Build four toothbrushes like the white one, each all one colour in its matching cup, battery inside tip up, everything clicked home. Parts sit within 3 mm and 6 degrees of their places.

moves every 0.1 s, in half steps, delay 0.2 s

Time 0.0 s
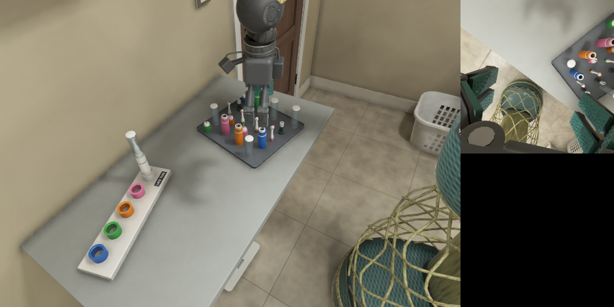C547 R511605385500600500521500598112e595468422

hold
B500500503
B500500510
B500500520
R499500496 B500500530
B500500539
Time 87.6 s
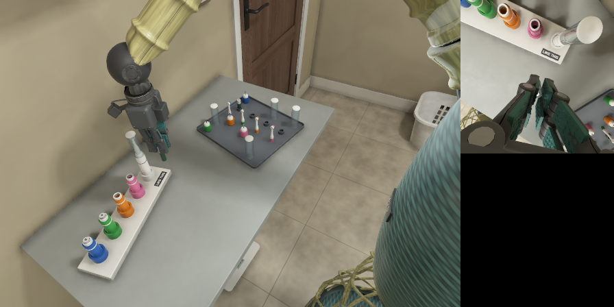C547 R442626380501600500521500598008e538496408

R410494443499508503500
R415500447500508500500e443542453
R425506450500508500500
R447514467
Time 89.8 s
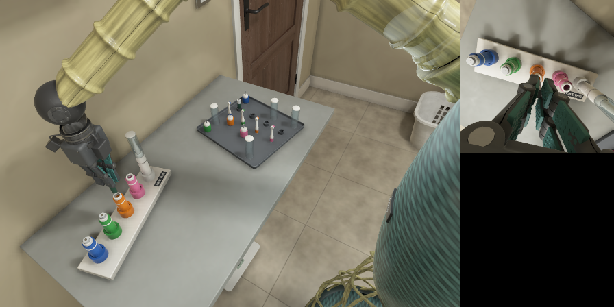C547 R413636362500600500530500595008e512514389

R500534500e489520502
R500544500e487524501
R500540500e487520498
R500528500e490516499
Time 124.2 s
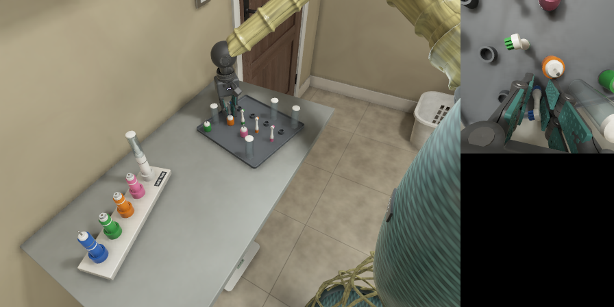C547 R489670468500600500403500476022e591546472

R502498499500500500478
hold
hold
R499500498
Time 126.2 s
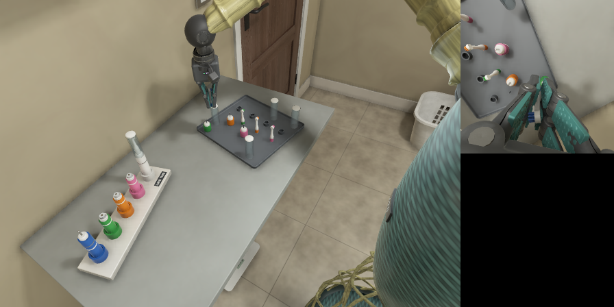C547 R474639444500600500400500495005e583529464

R440484403500522500500e425478455
R440484403499522503500e426478452
R440484403499520503500e427478446
R441484405500520500500e428482444
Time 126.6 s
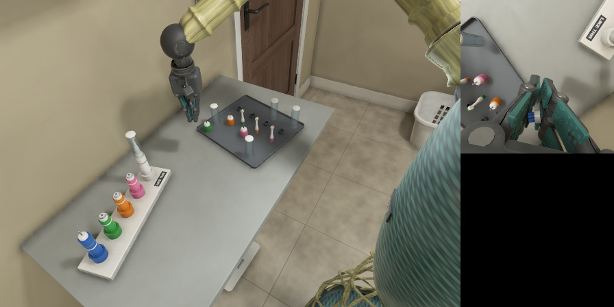C547 R461636423500600500401500511005e566523454

R441484405500522500500e428484441
R441484405500522500500e432484439
R441484405498520501500e432488436
R440484403498520501500e434490435
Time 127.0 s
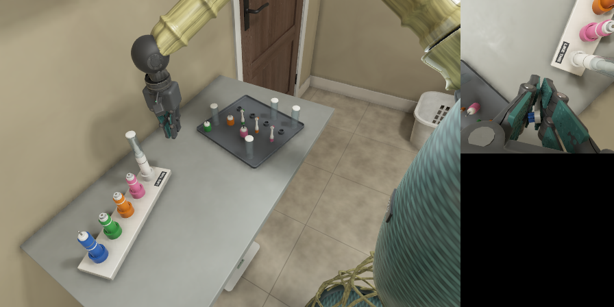C547 R448633402500600500404500527005e550519442

R441484405501522502500e436492431
R441486405501522502500e437494428
R440486403500520500500e439498425
R440484403498520501500e441500424
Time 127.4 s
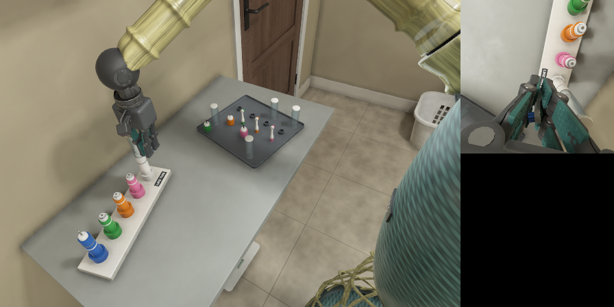C547 R435629381500600501409500542005e535516427

R441484405498522501500e445502423
R441482405501522502500e446504420
R441484405501520502500
R441486405499520503500
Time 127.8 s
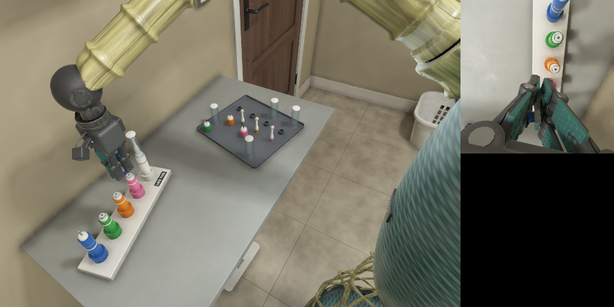C547 R422626360500600500417500556005e522516411

R441488405498520501500
R444494410500520500500e454524418
R450502418501518502500e459530426
R461512442501514502500
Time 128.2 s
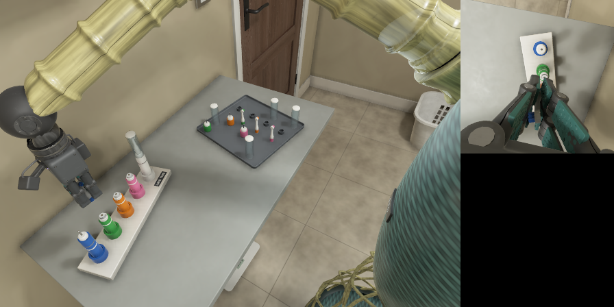C547 R410623340501600500426501568005e511519392

R480518468
R494514490498502501500
hold
hold
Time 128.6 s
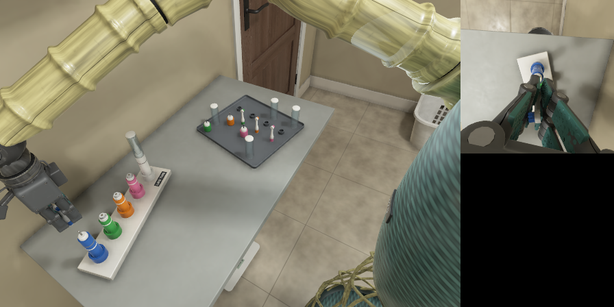C547 R403626329500600501432500574005e504524379

hold
hold
hold
hold
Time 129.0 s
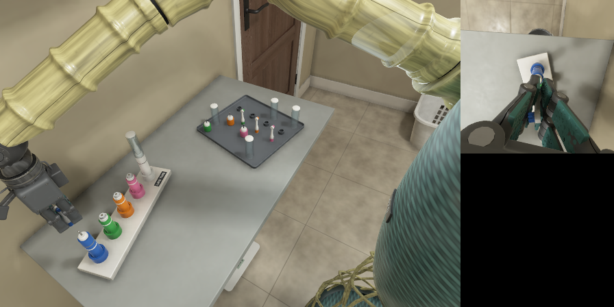C547 R403626329500600500432500574005e504525380

R501500502
hold
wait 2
R500504500500496500500
R500510500500490500500
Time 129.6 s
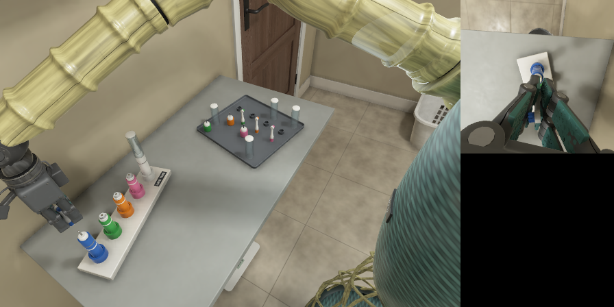C547 R403626329500600500432500574005e504525380

R502524499500488500500
R502536499500488500500
R501538497500492500500
R499532498
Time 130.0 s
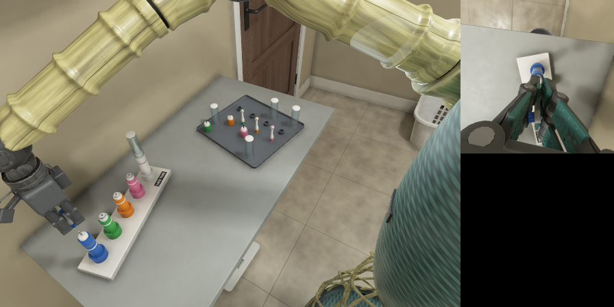C547 R403630329500600500428500569005e503526380

R500526500
R501526502
R501526502
R500528500
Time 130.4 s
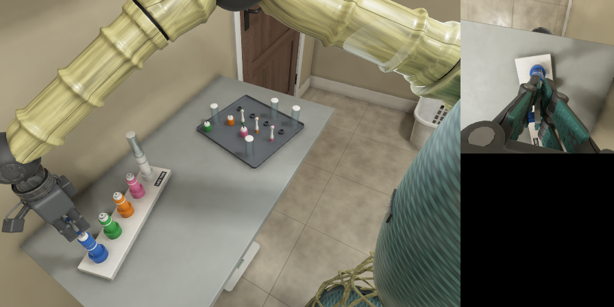C547 R403636329500600500426500567005e502530380

R500530500e493518504
R500532500e493520504
hold
R500532500
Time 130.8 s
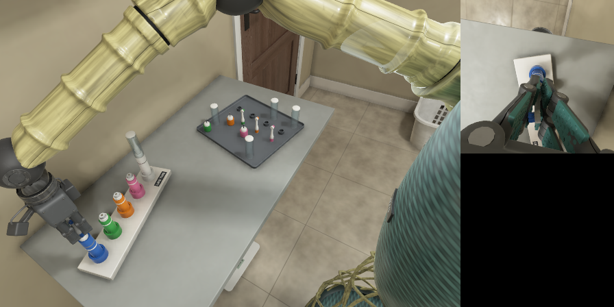C547 R403639329500600500426500567005e501532380

hold
hold
R500516500
R500502500
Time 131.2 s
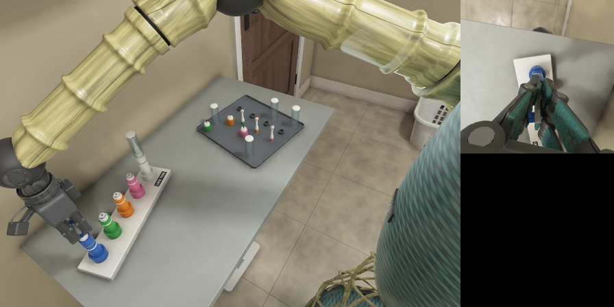C547 R403639329499600500426500567005e501532380

R500494500
R503490501
R503488501
hold
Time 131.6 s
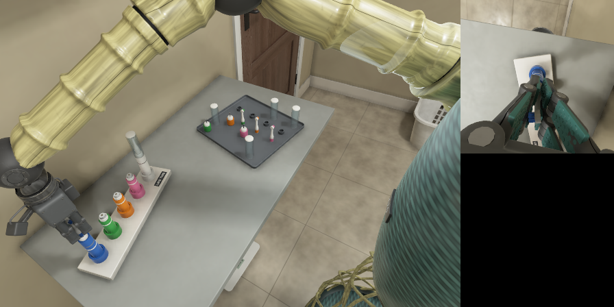C547 R403639329500600500426500567005e501532380

hold
hold
hold
R500506500500498500500
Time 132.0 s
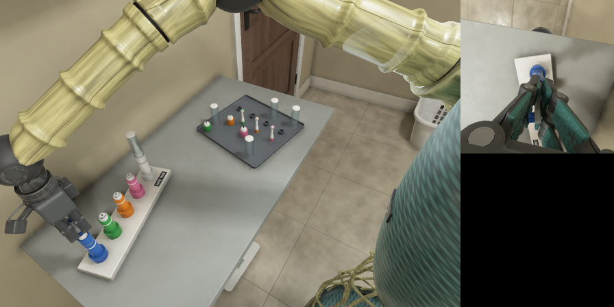C547 R403638329500600500426500567005e501531380

R500512500500496500500
R500510500
hold
hold
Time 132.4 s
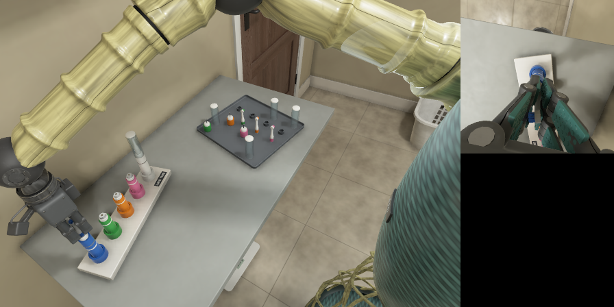C547 R403639329500600500425500566005e501532380

R500502500500500500516
hold
hold
hold
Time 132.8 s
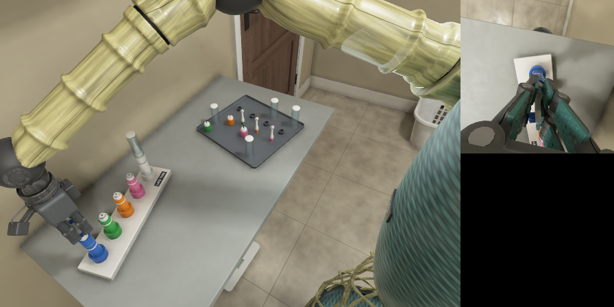C547 R403639329500600500425500566018e501532380

hold
hold
R500484500
R502464499
R502434499e515470505
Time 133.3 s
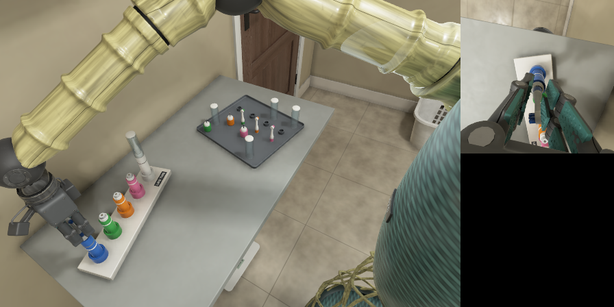C547 R403639329500600500425500566022e501532380

R503412501e519462507
R506408513e525454513
R517420527e529454524
R532442555e538456547
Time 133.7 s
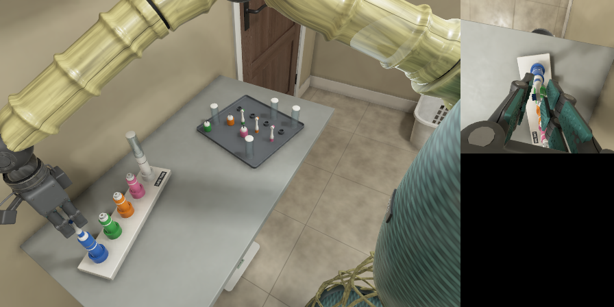C547 R403627329500600500425500566022e504525381

R546464582500500500517e548458567
R551486598e550468577
R553498601499502498500e551476579
R554508598e552482576
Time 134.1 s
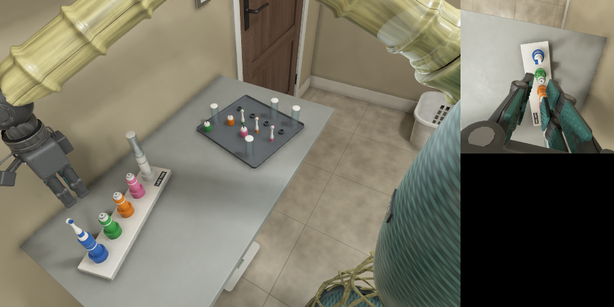C547 R409614340499600500425499566023e512515391

R554510598e552484573
R555510600502502499500e554488572
R555510600e555490570
R554512598e555494567
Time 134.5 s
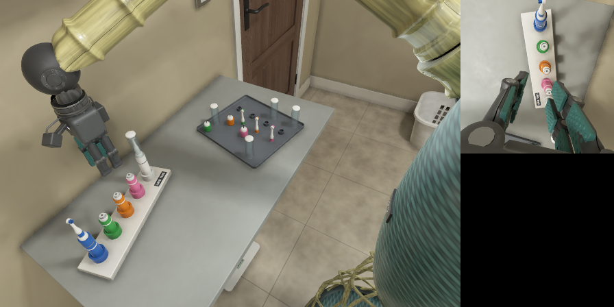C547 R421614362500600500425500567039e524511407

R554510598500502500500e557496566
R554510598e558498563
R554510598e558500560
R554512598501502497500e559504558
